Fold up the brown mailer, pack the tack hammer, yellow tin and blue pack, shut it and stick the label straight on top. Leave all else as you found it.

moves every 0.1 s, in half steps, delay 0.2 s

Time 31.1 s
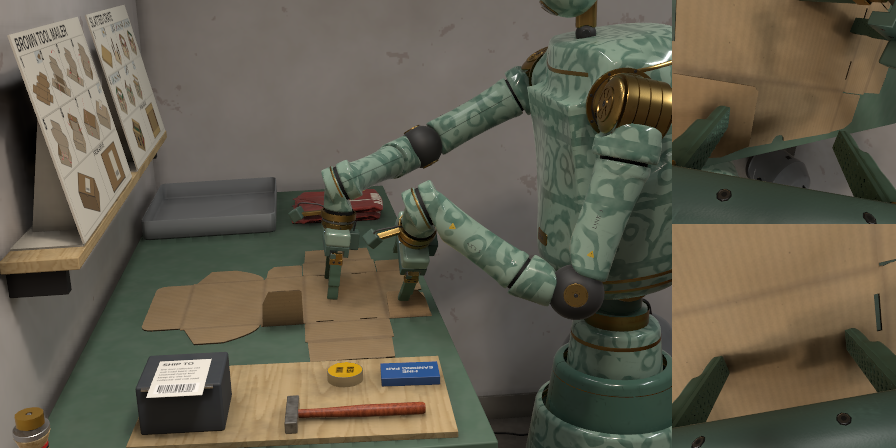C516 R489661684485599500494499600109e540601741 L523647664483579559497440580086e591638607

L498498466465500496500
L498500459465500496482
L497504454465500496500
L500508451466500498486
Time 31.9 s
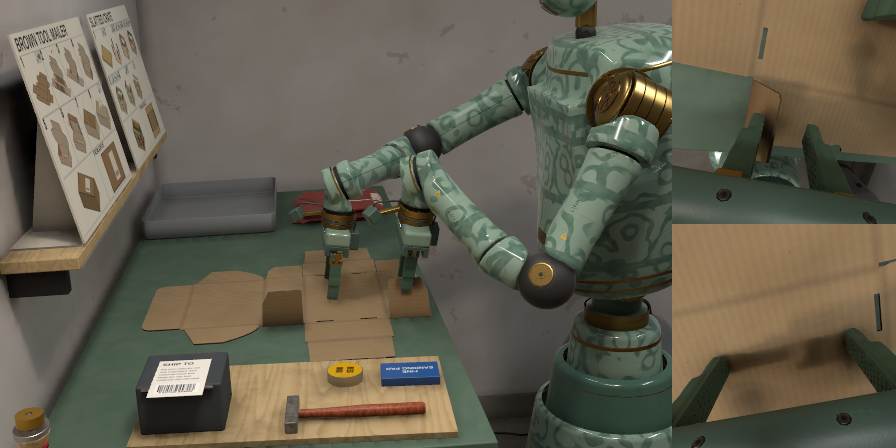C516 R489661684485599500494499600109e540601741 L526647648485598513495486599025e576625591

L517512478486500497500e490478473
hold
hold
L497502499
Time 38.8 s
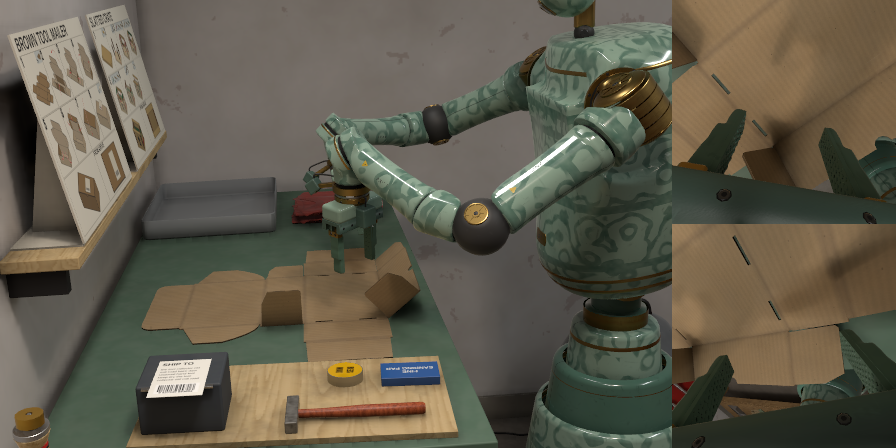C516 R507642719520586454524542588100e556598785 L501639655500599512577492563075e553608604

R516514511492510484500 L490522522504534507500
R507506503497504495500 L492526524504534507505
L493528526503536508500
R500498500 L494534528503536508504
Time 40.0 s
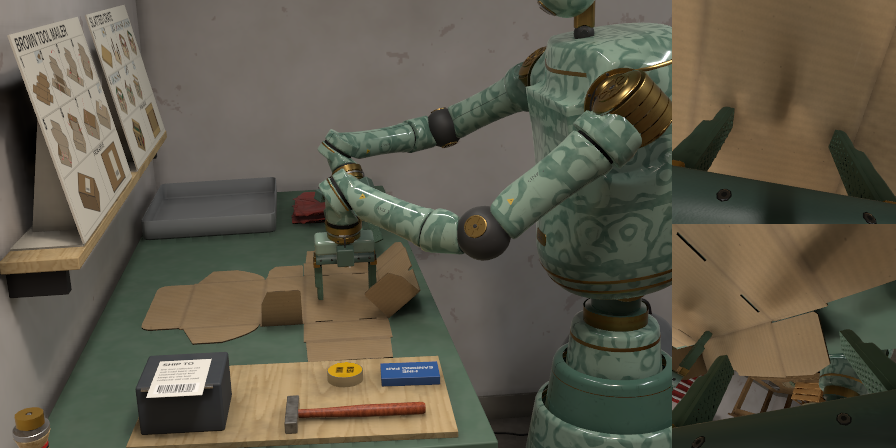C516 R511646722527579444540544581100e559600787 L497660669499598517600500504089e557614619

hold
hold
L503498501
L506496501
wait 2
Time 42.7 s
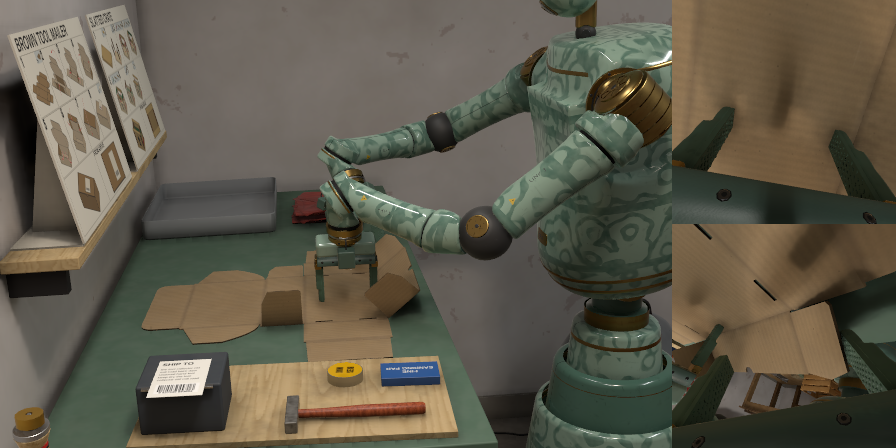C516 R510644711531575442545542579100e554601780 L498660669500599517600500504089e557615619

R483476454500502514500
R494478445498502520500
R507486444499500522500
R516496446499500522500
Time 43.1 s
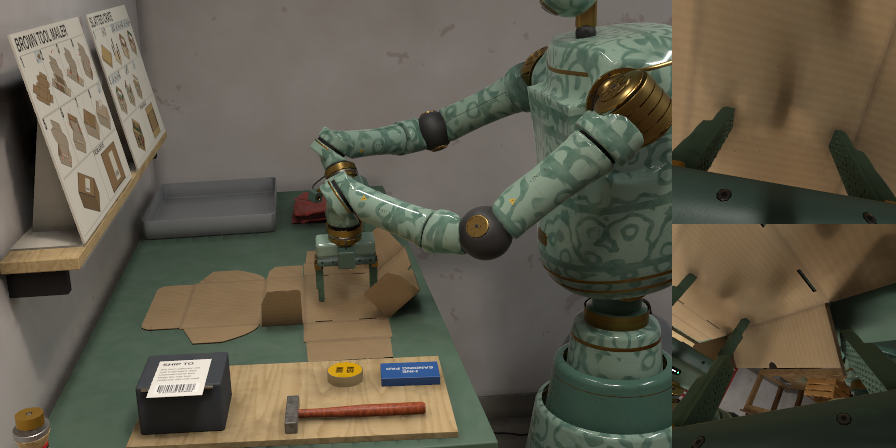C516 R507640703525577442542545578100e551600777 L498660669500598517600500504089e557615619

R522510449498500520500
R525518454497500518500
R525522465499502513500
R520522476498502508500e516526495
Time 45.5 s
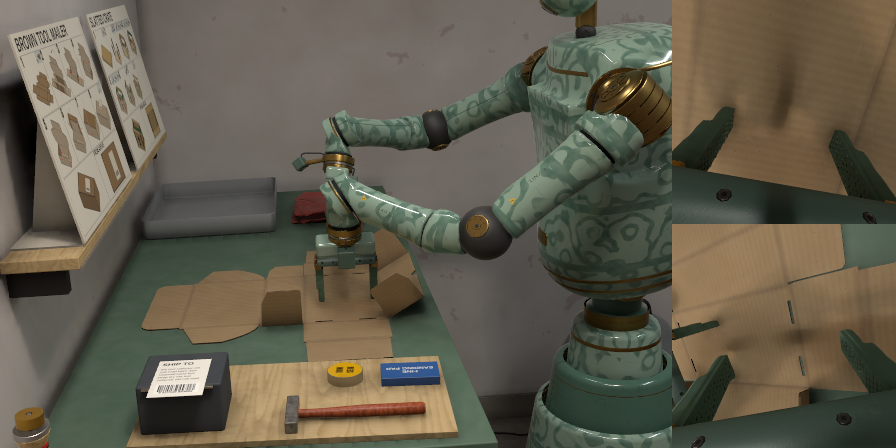C516 R486641712482592466495533594100e550599776 L498660669500599517600500504089e557614619

R427538501532506518500
R429542500529506517500
R445552499519504512500
R461556498510502505500
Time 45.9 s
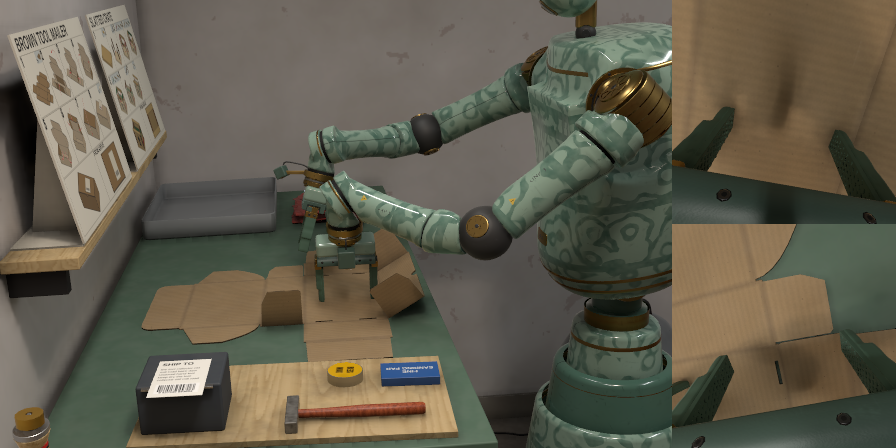C516 R473648712470595487495512599100e545599766 L498660669500598517600500504089e557614619

R479538501505502504500
R493514500
hold
R497504499
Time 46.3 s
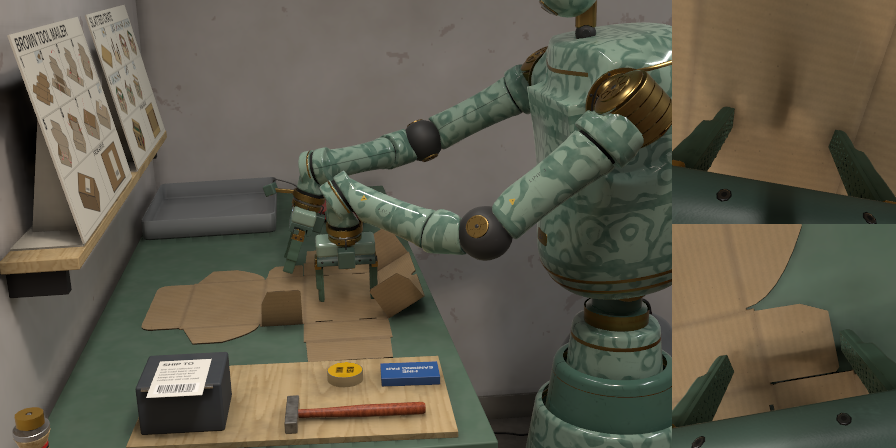C516 R466656712466594494496505600100e543601757 L498660669500598517600500504089e557614619

hold
R496508500499500498500
R496512500
R494514499
R494514499
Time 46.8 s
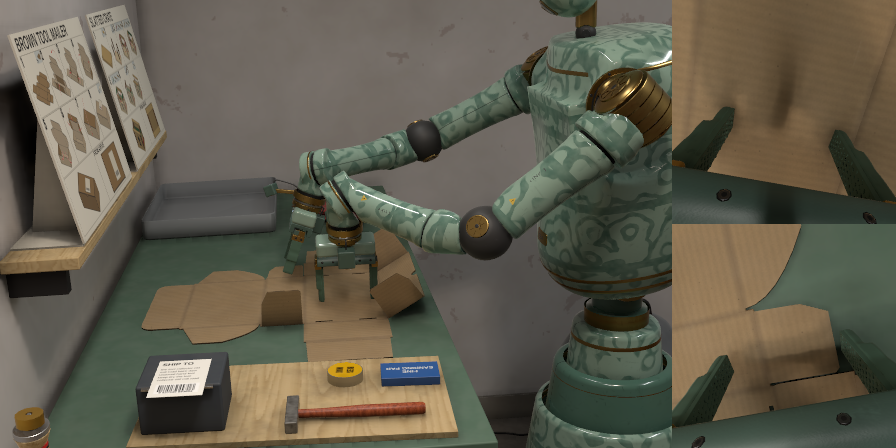C516 R466657712466594494496505600100e543601757 L498660669500598517600500504089e557614619

R494514501
R494512501499500498500
R496510500
R497502499
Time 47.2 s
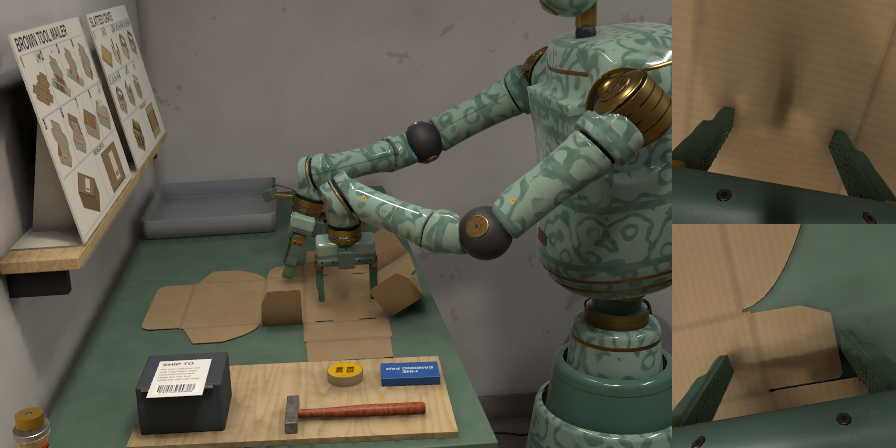C516 R465660712466594494496505600100e543602755 L498660669500598517600500504089e557614619

hold
hold
hold
hold
hold
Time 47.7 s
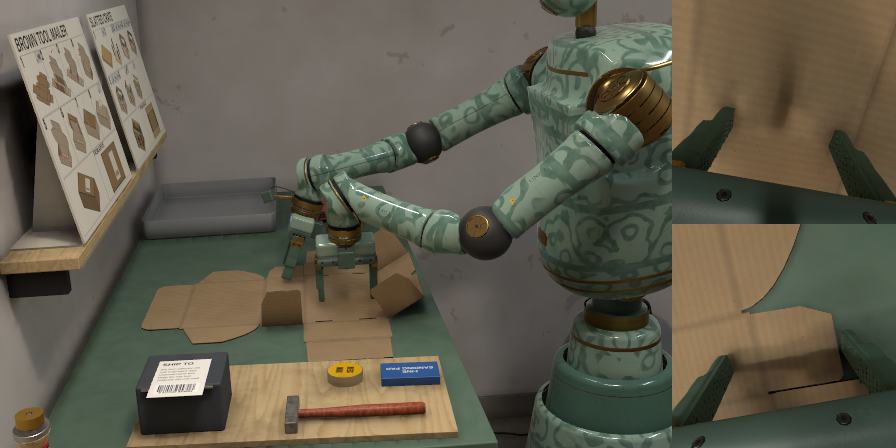C516 R465660712466594493496506600100e543602755 L498660669500598517600500504089e557614619

R496502498
R497502495
R497502492
R499504494501498502500
R499502494
hold
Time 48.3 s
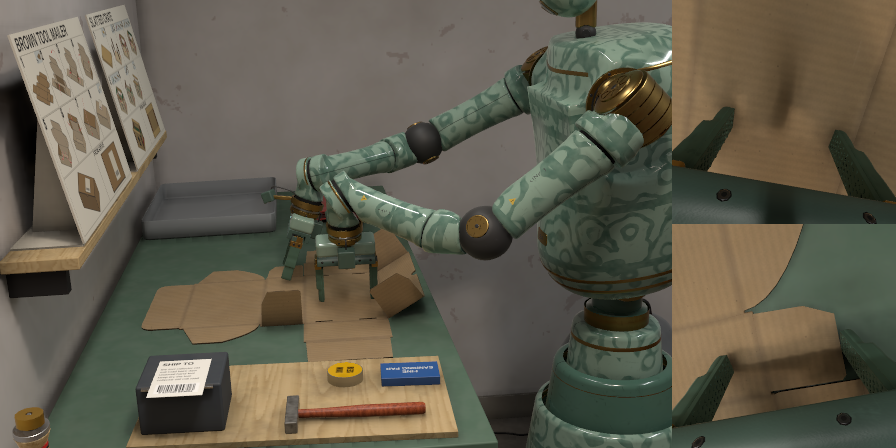C516 R465660711466594494496505600100e543602755 L498660669500599517600500504089e557614619

hold
R497502492
R498502489
hold
hold
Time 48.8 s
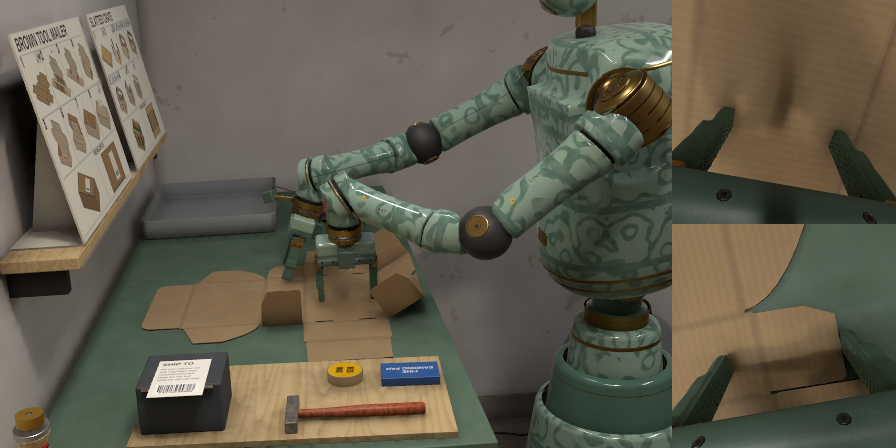C516 R465660711466594495496504600101e543602754 L498660669500599517600500504089e557614619

R498486489490500499500 L501526502
R498468489483500499500
R499460487477500498500
R499460484475500497500
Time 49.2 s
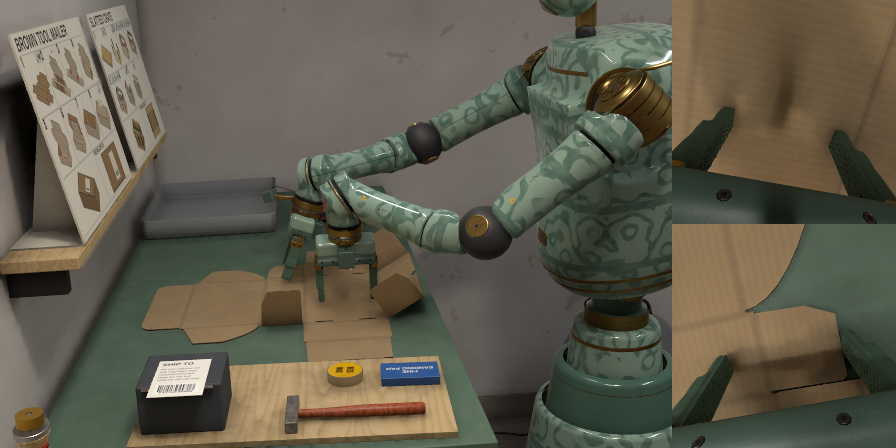C516 R465659711466594493496506600101e543602755 L498660669500599517600500504089e557614619

R500462481471498499500
R499464479471498499500
R499480484480500498500
R498494489490500499500
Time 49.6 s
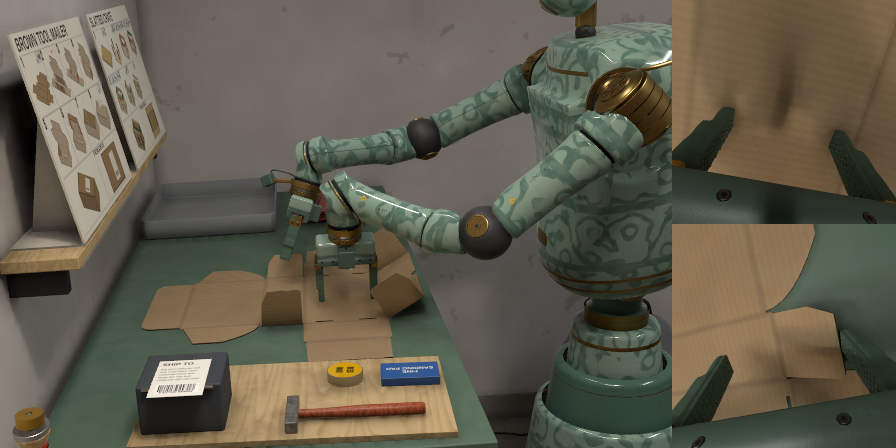C516 R465649709466591476496524597101e544600762 L498660669500599517600500504089e557614619

hold
hold
R497510507480500498500
R497514521466498498500
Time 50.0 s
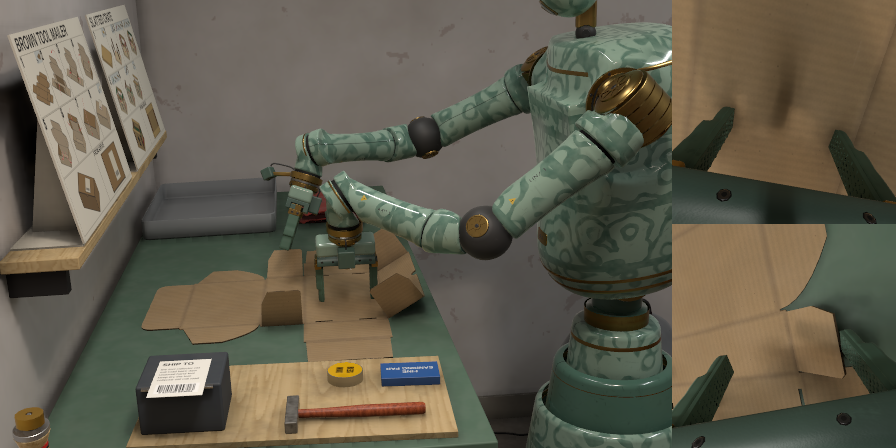C516 R465646708467590471496529596100e544600762 L498660669500599517600500504089e557614619

R498516527460498497500
R496514528461500498500
R495516522466502498500
R495516508471502499500
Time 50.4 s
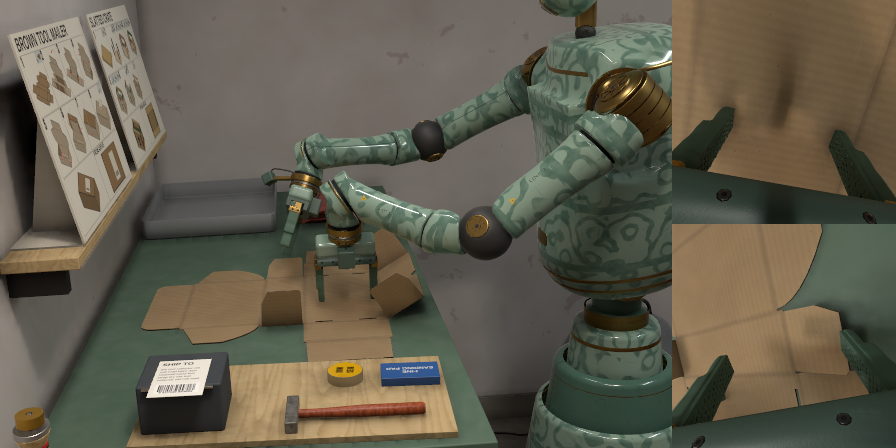C516 R465648712468583454496547588100e548604767 L498660669500599517600500504089e557615619

R498512489484500501500
R501504476
R498482471
R498466471
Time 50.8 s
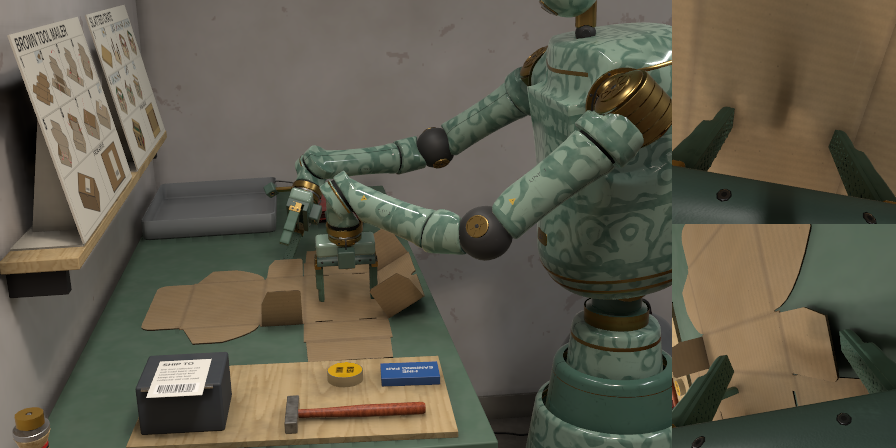C516 R465651713468572438496564577100e551608767 L498660669500599517600500504089e557614619

R499462465
R501464460499500498500
R498470452
R499480446
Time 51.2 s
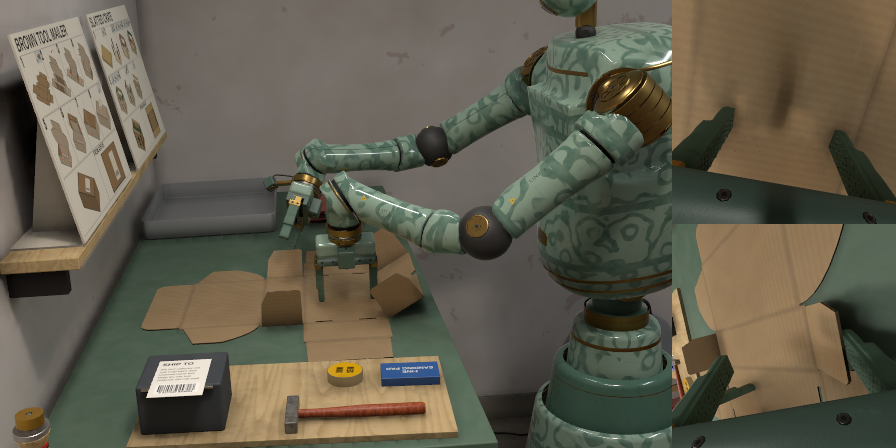C516 R466644706468572439497564577100e549606766 L498660669500599517600500504089e557614619

R501494441
R501508441
R499522446
R499532453
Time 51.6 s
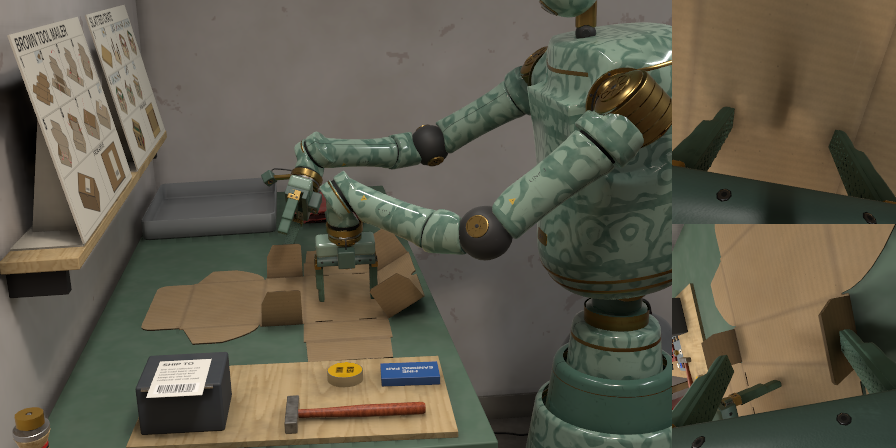C516 R466640694468572438497564577100e546606760 L498660669500599517600500504089e557614619

R499536468
R499530479502500499497
R499514494510500501500
R498498504520500502488
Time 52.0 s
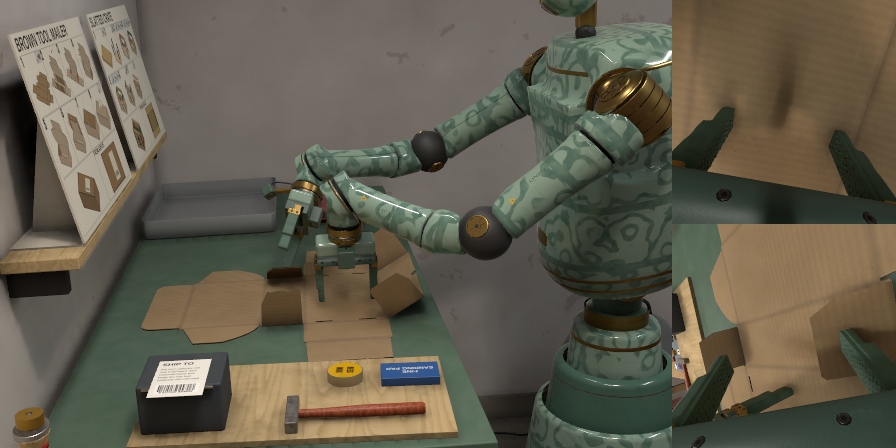C516 R466646685468572438497564577098e546608754 L498660669500599517600500504089e557614619

R496494517529500501500
R497496525533500500483
R495498534536500501500
R495500541538500500482
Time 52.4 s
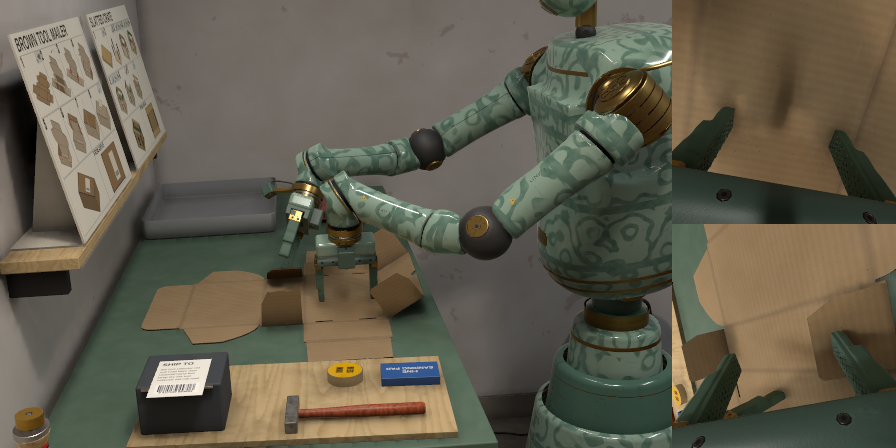C516 R466646687468581452496550586071e543603754 L498660669500598517600500504089e557614619

R494504546538500500500
R493508549536500501487
R481514545531502504500
R467518537527502509487
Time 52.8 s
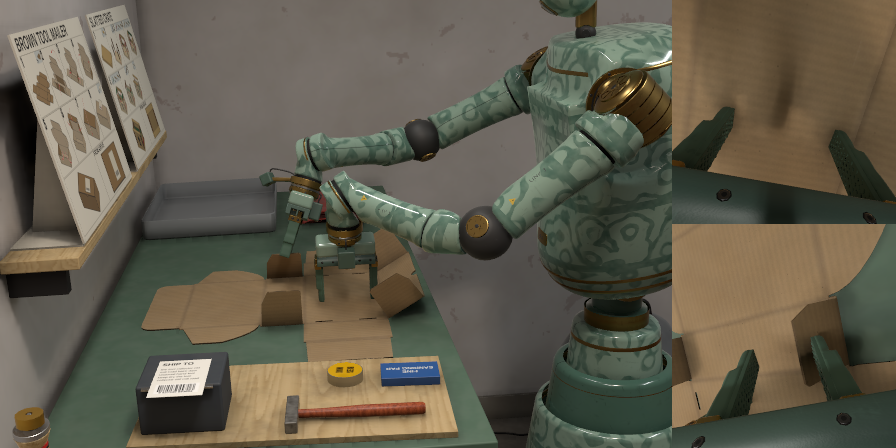C516 R466646695467590473496527596050e541599753 L498660669500598517600500504089e557614619

R461520532525502510500
R464518529522500510500
R476510518513500506500
hold
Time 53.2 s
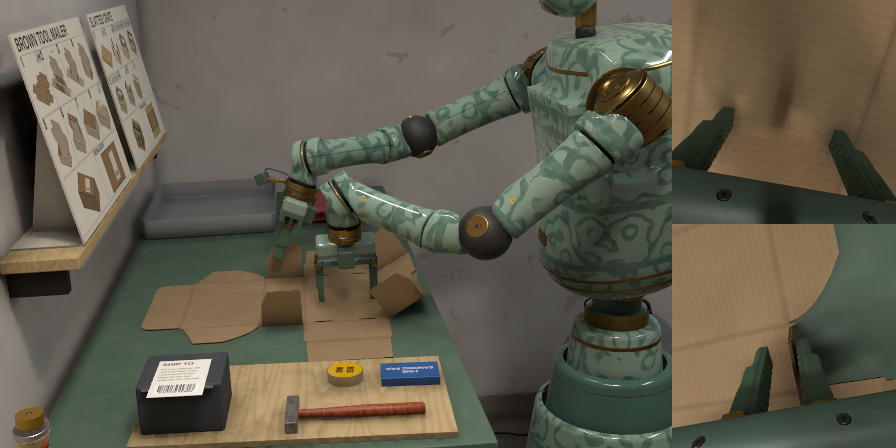C516 R459649704461592495496504600024e539597748 L498660669500599517600500504089e557615619

hold
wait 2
R497504499
R496506500
R494506499
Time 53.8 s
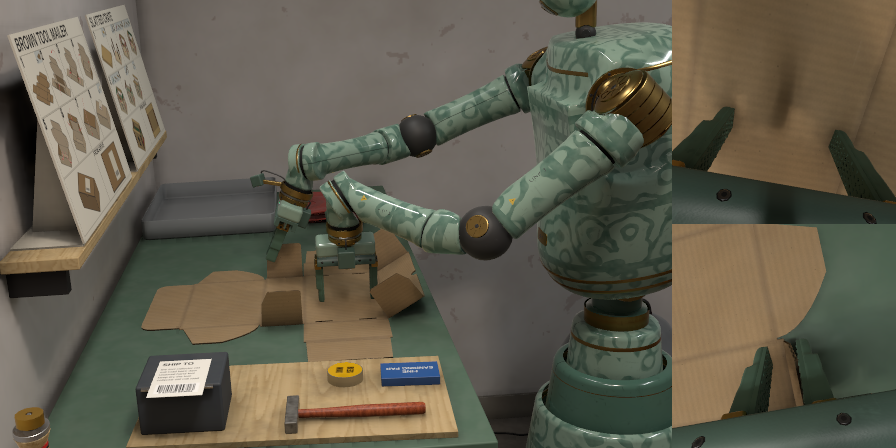C516 R458650706459591498496500600024e539596748 L498660669500599517600500504089e557614619

hold
R497502499
hold
R498504501500500500496
